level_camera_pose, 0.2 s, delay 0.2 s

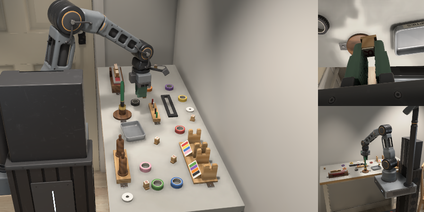R -38 756 1341, 1 100 0, 34 0 -94, 14. Base. Camera 1729, 2 52 85, 100 -5 0
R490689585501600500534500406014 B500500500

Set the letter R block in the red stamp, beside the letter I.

R478689613500600501585501448000
